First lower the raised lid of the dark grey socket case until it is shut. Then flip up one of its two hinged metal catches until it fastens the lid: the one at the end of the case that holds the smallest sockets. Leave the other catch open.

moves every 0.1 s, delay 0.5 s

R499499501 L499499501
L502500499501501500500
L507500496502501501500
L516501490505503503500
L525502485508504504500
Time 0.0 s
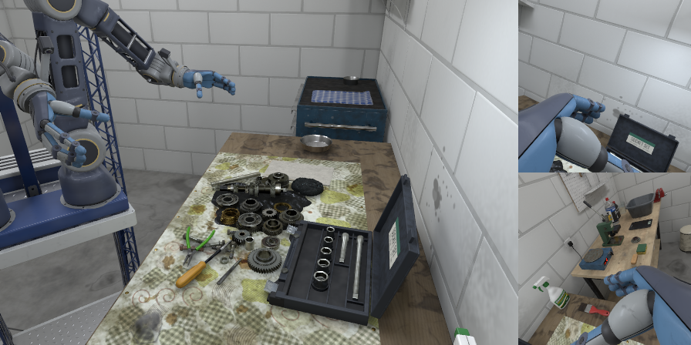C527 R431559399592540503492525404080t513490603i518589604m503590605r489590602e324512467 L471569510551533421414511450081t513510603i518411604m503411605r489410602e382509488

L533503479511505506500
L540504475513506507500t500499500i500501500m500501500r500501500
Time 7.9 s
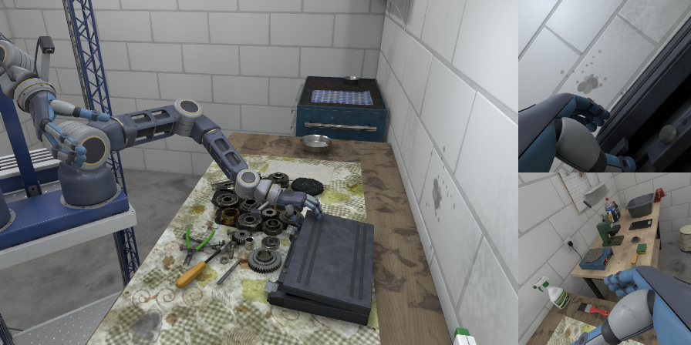C527 R431559399592540503492525404080t513490603i518589604m503590605r489590602e324512467 L538663488558580484423560522055t512496604i518428605m504428605r490427602e439604553

L496502502
L496502501t500499499i500499500m500499500r500499500
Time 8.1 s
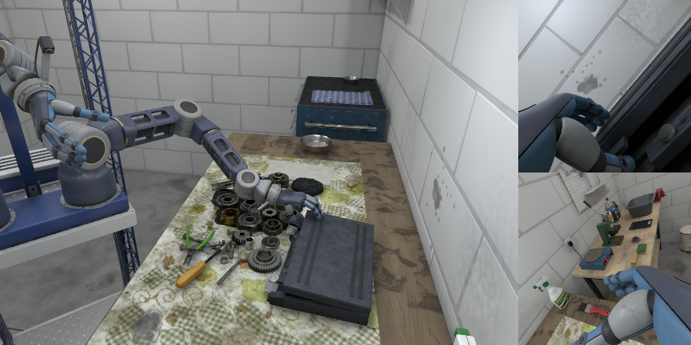C527 R431559399592540503492525404080t513490603i518589604m503590605r489590602e324512467 L538663489558580483423560522054t512494604i518428605m504428605r490427602e438605554

L496502501t500502499
L496501501t500506499i500497500m500497500r500497500
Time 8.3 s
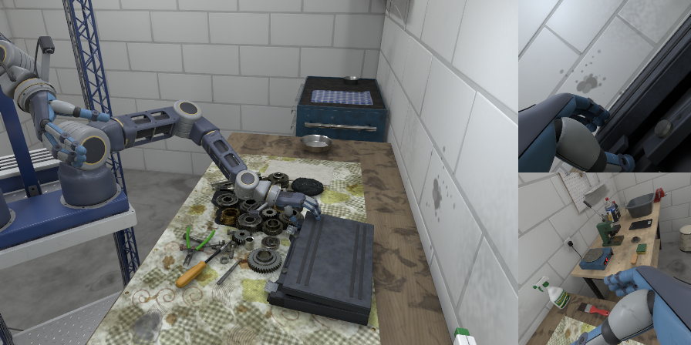C527 R431559399592540503492525404080t513490603i518589604m503590605r489590602e324512467 L537664489558580483423560522053t513493605i518428605m504428605r490427602e438606554

L496499501t500509500
L495497501t500511500i500497500m500497500r500497500
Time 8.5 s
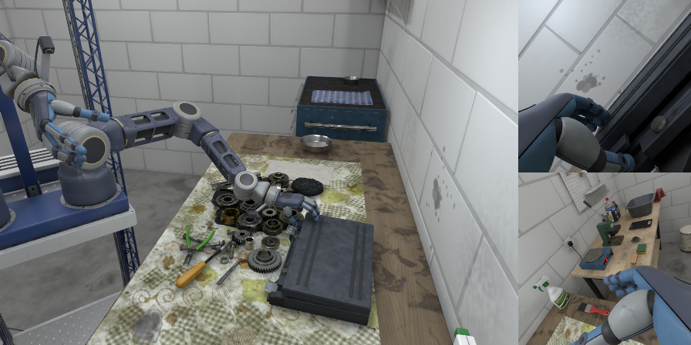C527 R431559399592540503492525404080t513490603i518589604m503590605r489590602e324512467 L537665489558580483423560522052t513492605i518428605m504428605r490427602e437607554

L495495501t500514500i500497500m500497500r500497500
L495492501i500497500m500497500r500497500
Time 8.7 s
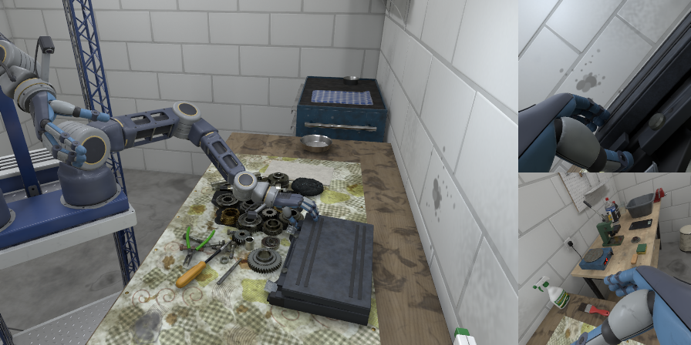C527 R431559399592540503492525404080t513490603i518589604m503590605r489590602e324512467 L536665489558580483423560522049t513490605i518428605m504427605r490427602e436607555

L494492499i500495500m500495500r500495500
L492493496500501501500t500504500i500494500m500494500r500494500
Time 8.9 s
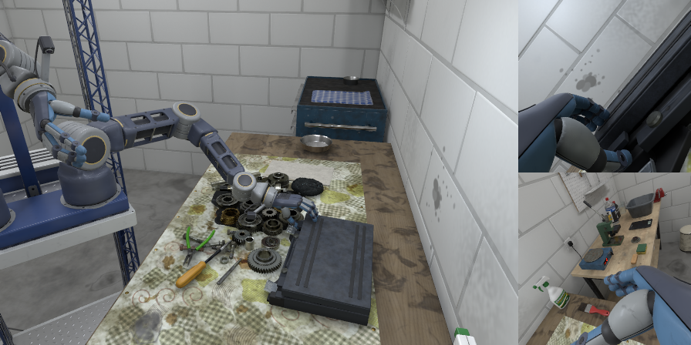C527 R431559399592540503492525404080t513490603i518589604m503590605r489590602e324512467 L535666490558580483423560522049t513489604i518427605m504426605r490426602e436607555

L491495495t500502500i500495500m500495500r500495500
L491497496501500501500t500503500i500495500m500495500r500495500
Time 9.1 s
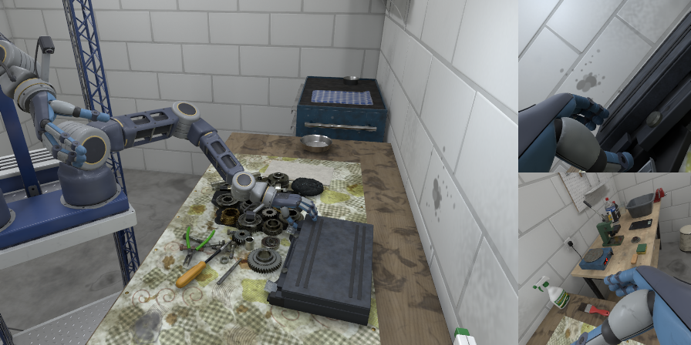C527 R431559399592540503492525404080t513490603i518589604m503590605r489590602e324512467 L534665490558580483423560522057t513494604i518425605m504425605r490424602e436607555

L492501498m500496500
L493504499500500501500t500503500i500498500m500496500r500497500
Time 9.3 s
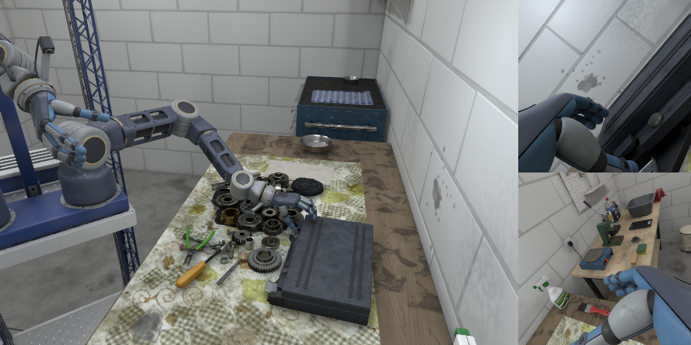C527 R431559399592540503492525404080t513490603i518589604m503590605r489590602e324512467 L534664490558580483423560522066t513502604i518423605m503423605r490422602e435605556

L495508501499500500500i500499500m500498500r500498500
L497510501499500498500r500498500
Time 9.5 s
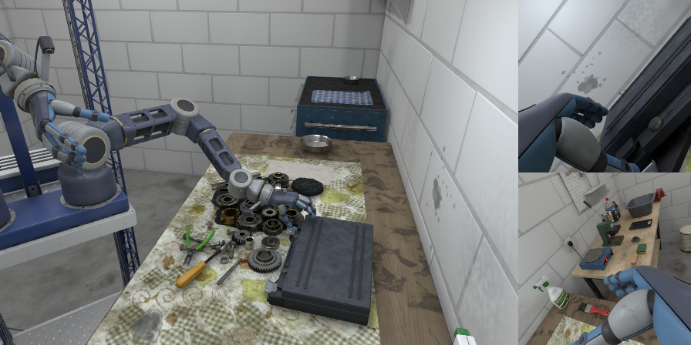C527 R431559399592540503492525404080t513490603i518589604m503590605r489590602e324512467 L532663489557580483423560522072t513504604i518419605m503419605r490419602e435603556

L500510501
L504508501
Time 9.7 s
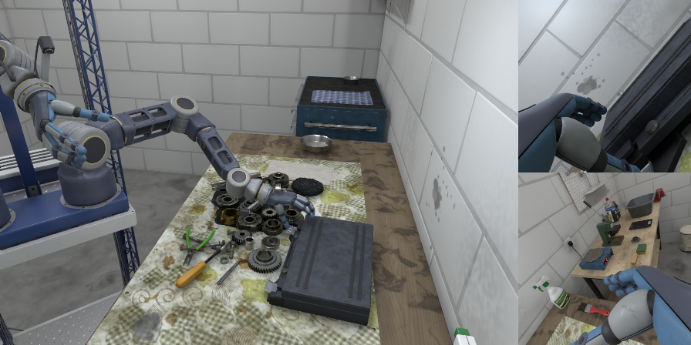C527 R431559399592540503492525404080t513490603i518589604m503590605r489590602e324512467 L530662488557581483422559522077t513506604i518415605m503416605r490416602e435602556

L507502500501500504500e508495494
L510497499503500509500e516475489
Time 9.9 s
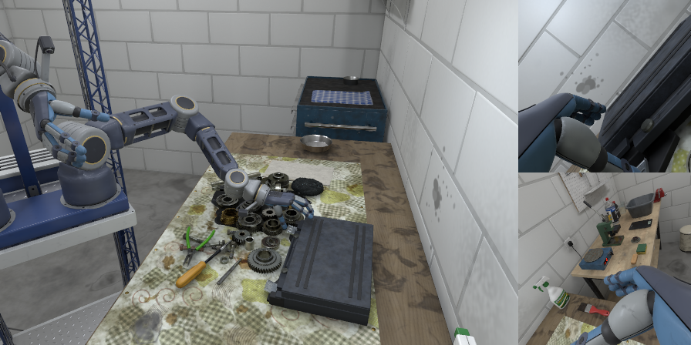C527 R431559399592540503492525404080t513490603i518589604m503590605r489590602e324512467 L529663488556581483422558522081t513508604i518414605m503414605r490414602e435602556

L512494499504500512500e523457481
L513494500505500514500e525450475
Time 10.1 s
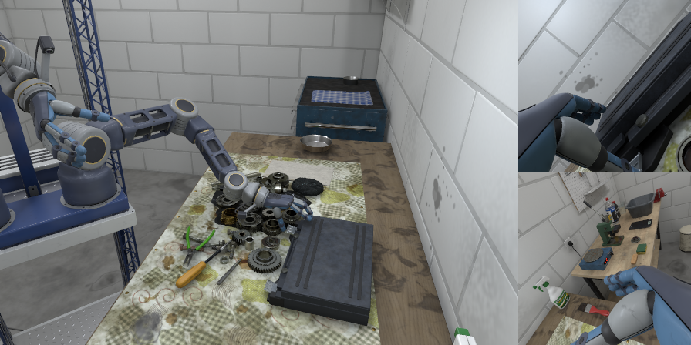C527 R431559399592540503492525404080t513490603i518589604m503590605r489590602e324512467 L528666488557580483423560522081t513508604i518413605m503413605r489412602e434605557

L512494500504500514500t500497501e523455472
L511496500503500512500e519462472
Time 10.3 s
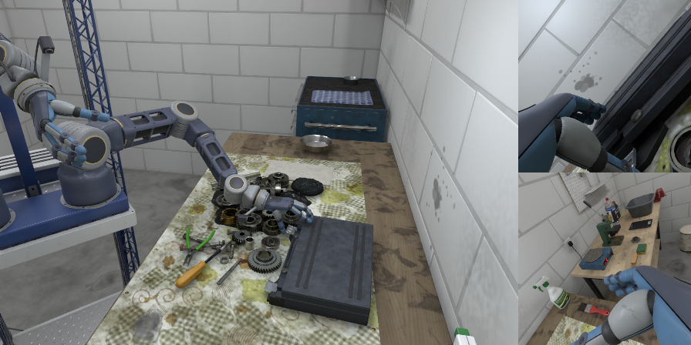C527 R431559399592540503492525404080t513490603i518589604m503590605r489590602e324512467 L529668488557580483423560522081t513509604i518413605m503413605r489412602e434607556

L508500499503500509500e515472475
L505501499503500507500t499498501e512483480
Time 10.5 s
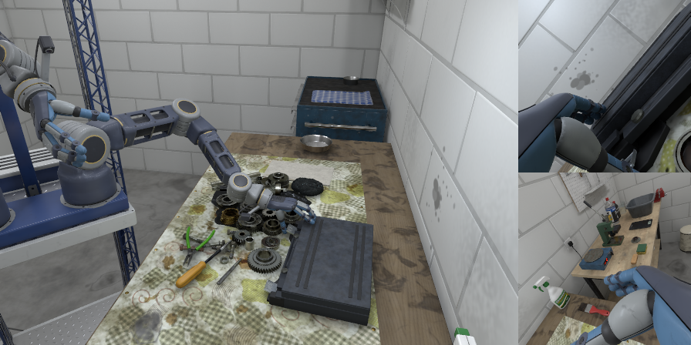C527 R431558399592540503492525404080t513490603i518589604m503590605r489590602e325511467 L531668488552584484419554523081t513511603i518413605m503413605r489412602e437603554

L502504500502500506500e508489486
L501506500501500505500r500505500e507493488
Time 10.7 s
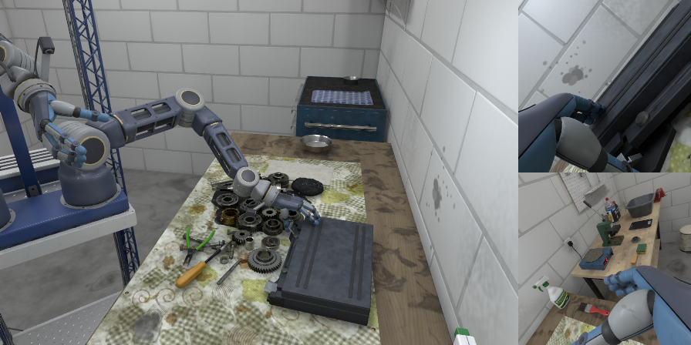C527 R431559399592540503492525404080t513490603i518589604m503590605r489590602e324512467 L534667488543589487414545525081t513510603i518413605m503413605r489412602e443592549

Lt500488503i500505501m500505501r500506500
Lt500478504i499511503m500509502
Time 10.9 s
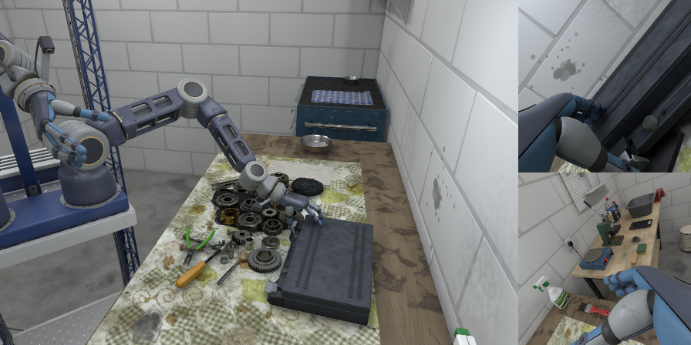C527 R431559400592540503492525404080t513490603i518589604m503590605r489590602e324512467 L536667488534593489410536526081t513509604i518413605m503413605r489412602e447584543

Lt501471504i499515503m500511502
hold
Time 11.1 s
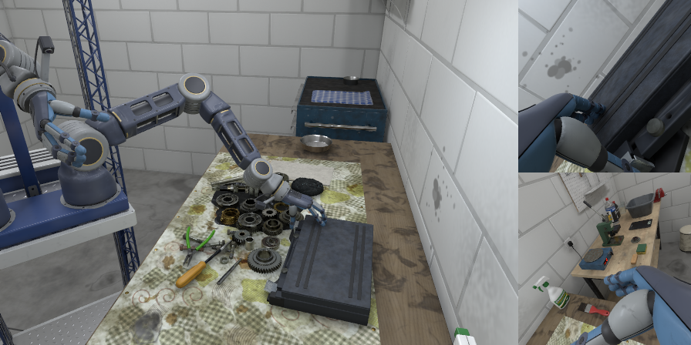C527 R431558399592540503492525404080t513490603i518589604m503590605r489590602e324512467 L537666488530595491409531526081t513510604i518413605m503411605r489412602e449579539

Lt501472502i500515502m500512501r500502500
hold
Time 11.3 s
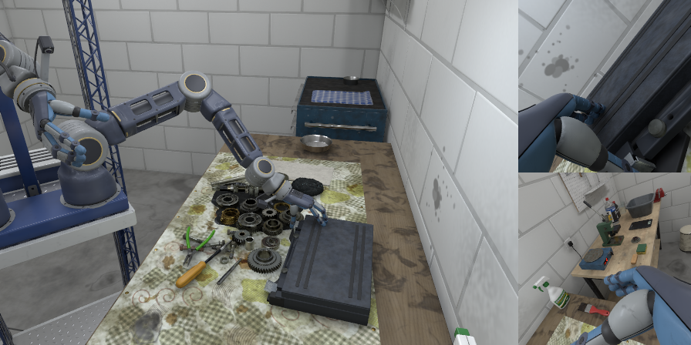C527 R431558399592540503492525404080t513490603i518589604m503590605r489590602e324511467 L538666488528596492408529527081t513510603i518413605m503410604r490413602e450578537

hold
hold
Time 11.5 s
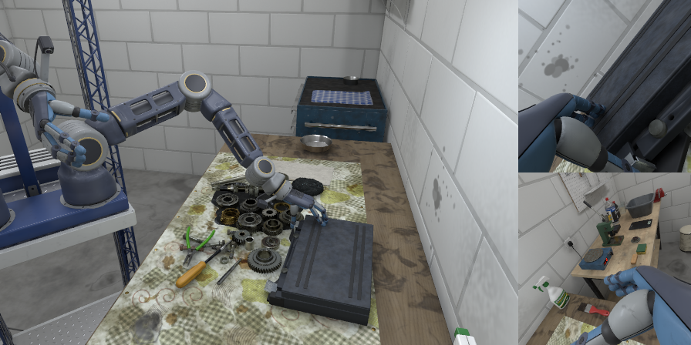C527 R431559399592540503492525404080t513490603i518589604m503590605r489590602e324512467 L538666488528596492408529527081t513508604i518415605m503410604r490417602e450578537

hold
L499506500
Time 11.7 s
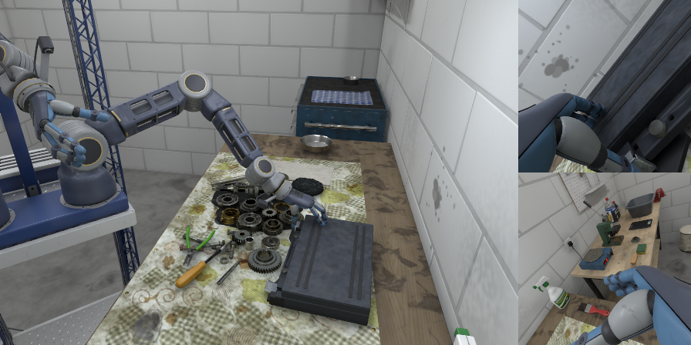C527 R431559399592540503492525404080t513490603i518589604m503590605r489590602e324512467 L538666488528596491408529527080t513506605i518415606m503411605r490418602e450578537

L499505500t500474502
L499502500t500481502i499510502m500508501r500499500
L497498501501499502500t500495501i500501500m500502501r500494500
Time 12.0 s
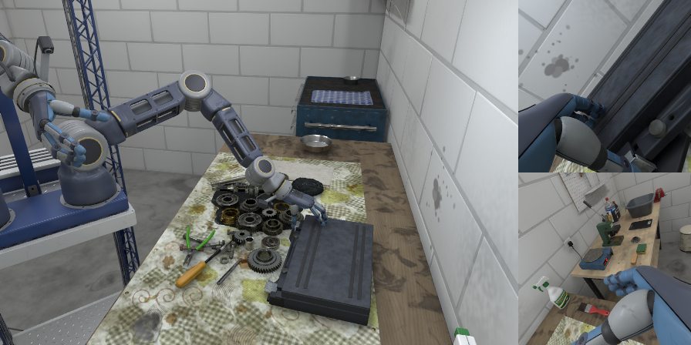C527 R431559399592540503492525404080t513490603i518589604m503590605r489590602e324512467 L538666488528596492408529527079t513505605i518416606m504412604r490419602e450578537

L494490502500497500500t500505499i500495499m500498501r500493500
L490481503500495498500t500508498i500493498m500495500r500493500
L487473506500491495500
L485468510499489493500t500504499i500498500m500499500
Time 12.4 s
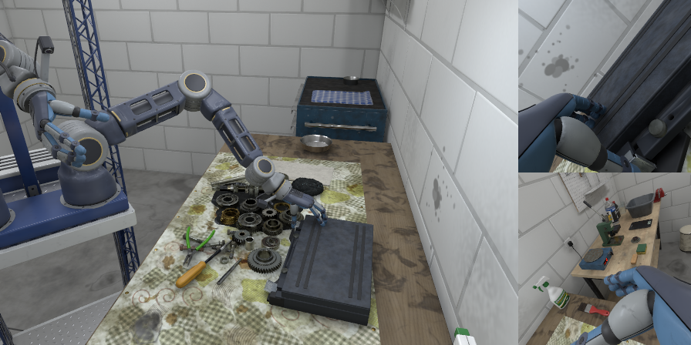C527 R431559399592540503492525404080t513490603i518589604m503590605r489590602e324512467 L538666488528596492408529527078t513505605i518416606m504412604r490419602e450577537

L485465514499487492500e481481511
L487463517499486491500e481481510
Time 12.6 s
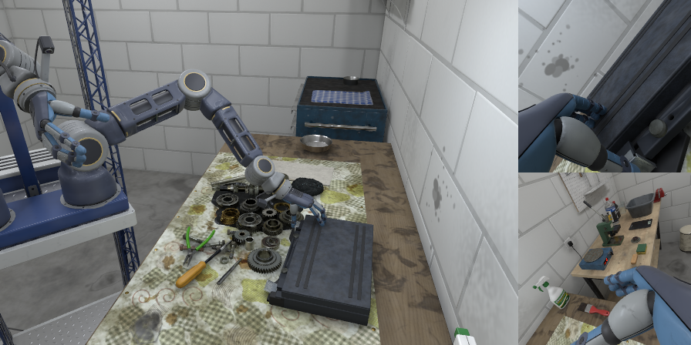C527 R431559399592540503492525404080t513490603i518589604m503590605r489590602e324512467 L537665488527596492408528526075t513503605i518417606m504415605r490417602e450576537

L488464518499486491500e483482507
L489468517500488492500e485484505
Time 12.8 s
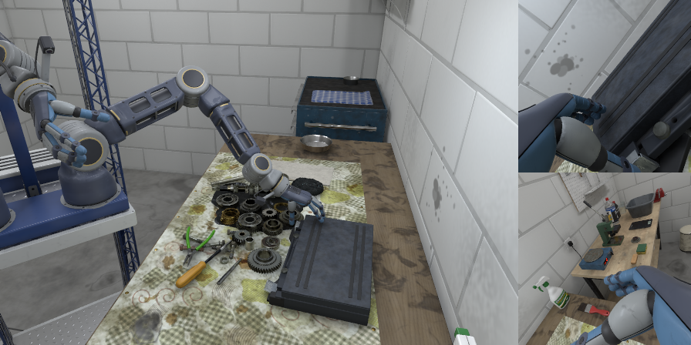C527 R431559399592540503492525404080t513490603i518589604m503590605r489590602e324512467 L535662488529595493407530523081t513507604i518412605m503412605r489412602e448573538

L491476512500491494500
L494484507499494496500
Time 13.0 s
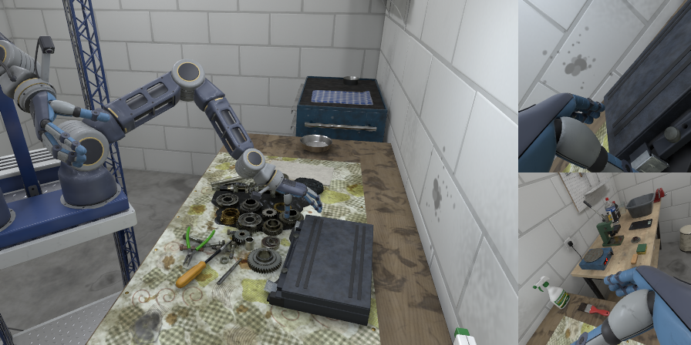C527 R431559399592540503492525404080t513490603i518589604m503590605r489590602e324512467 L533655490534594495407535515081t513511603i518410604m503410605r489410602e445568540

L497492504500497498500
L499497502500499499500
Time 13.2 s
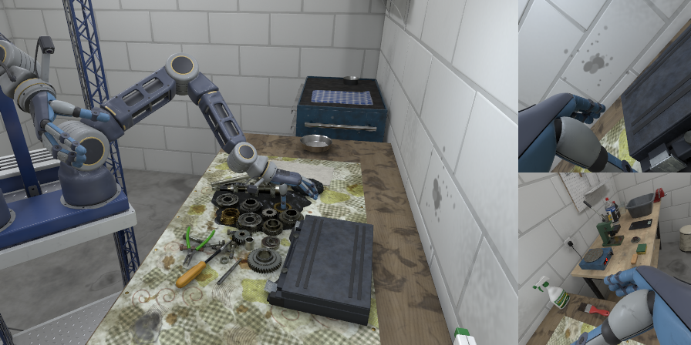C527 R431559399592540503492525404080t513490603i518589604m503590605r489590602e324512467 L530647494541591498409541504081t513511603i518412605m503411605r489410602e440564542

hold
hold
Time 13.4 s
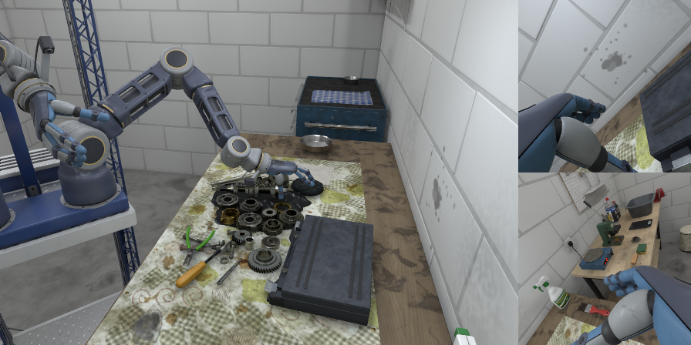C527 R431559399592540503492525404080t513490603i518589604m503590605r489590602e324512467 L528640498546589503412547496081t513511603i518413605m503411605r489410602e437561543

hold
hold
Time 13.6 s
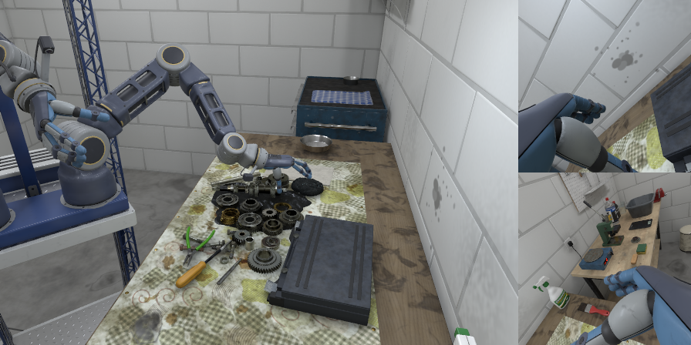C527 R431559399592540503492525404080t513490603i518589604m503590605r489590602e324512467 L527636499549587504413549491081t513511603i518413605m503411605r489410602e435558543

L500499500
hold
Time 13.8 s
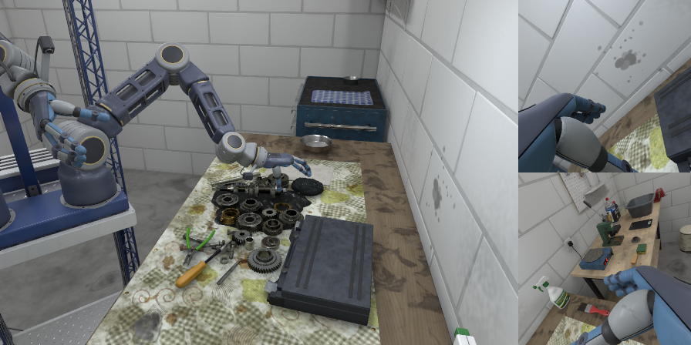C527 R431559399592540503492525404080t513490603i518589604m503590605r489590602e324512467 L527636500550587505414550491081t513511603i518413605m503411605r489410602e435558543

hold
hold
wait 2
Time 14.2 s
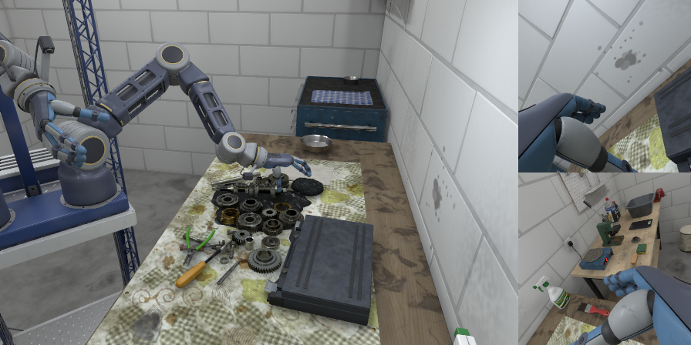C527 R431559399592540503492525404080t513490603i518589604m503590605r489590602e324512467 L527636500550587505414550491081t513511603i518413605m503411605r489410602e435558543

hold
hold
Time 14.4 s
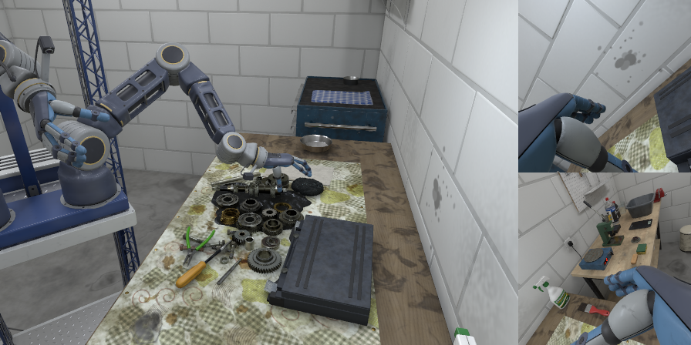C527 R431559399592540503492525404080t513490603i518589604m503590605r489590602e324512467 L527636500550587505414550491081t513511603i518413605m503411605r489410602e435558543

hold
hold
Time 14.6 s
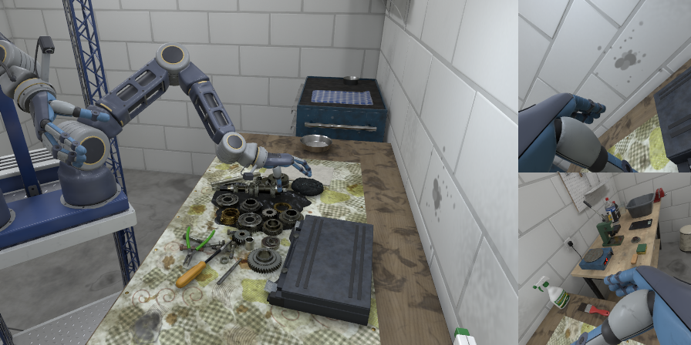C527 R431559399592540503492525404080t513490603i518589604m503590605r489590602e324512467 L527636500550587505414550491081t513511603i518413605m503411605r489410602e435558543

hold
hold
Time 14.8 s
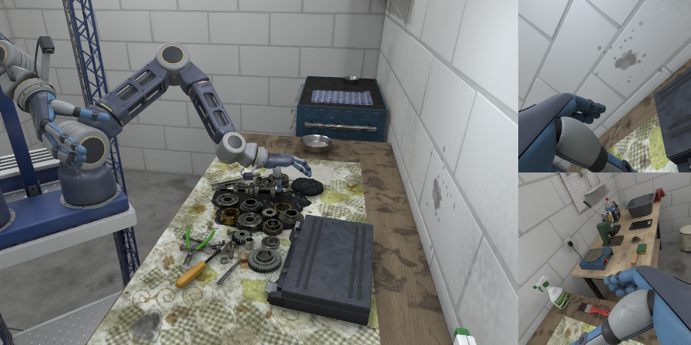C527 R431559399592540503492525404080t513490603i518589604m503590605r489590602e324512467 L527636500550587505414550491081t513511603i518413605m503411605r489410602e435558543

hold
hold
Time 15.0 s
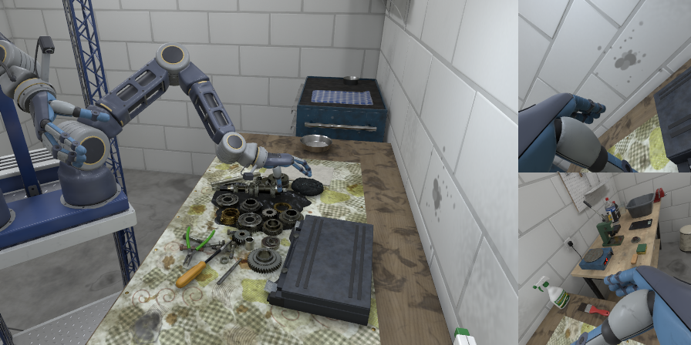C527 R431559399592540503492525404080t513490603i518589604m503590605r489590602e324512467 L527636500550587505414550491081t513511603i518413605m503411605r489410602e435558543

done
